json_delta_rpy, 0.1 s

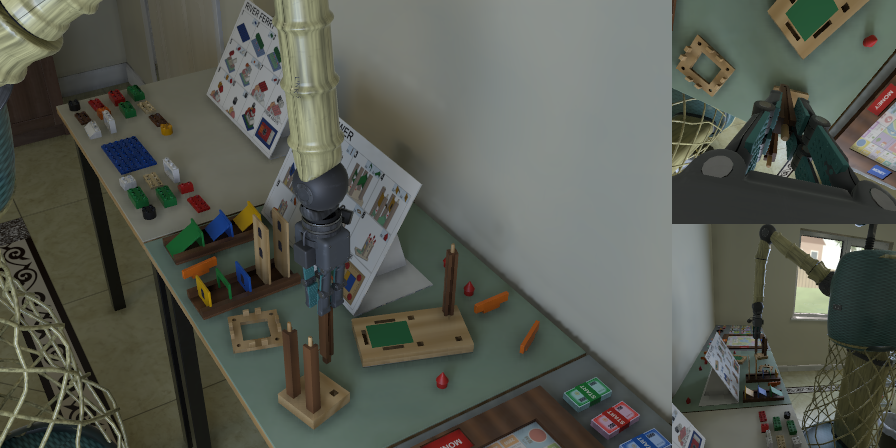R 437 -571 199, 0 0 -100, -4 -100 0, 17. Base. Camera -306 -1383 1140, 56 59 -58, 71 -70 -2

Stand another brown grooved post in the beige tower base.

{"arm": {"position": {"x": 24.6, "y": -2.6, "z": 1.7}, "rotation": {"roll": 0.1, "pitch": 0.1, "yaw": -4.0}, "grip": 0.00}}
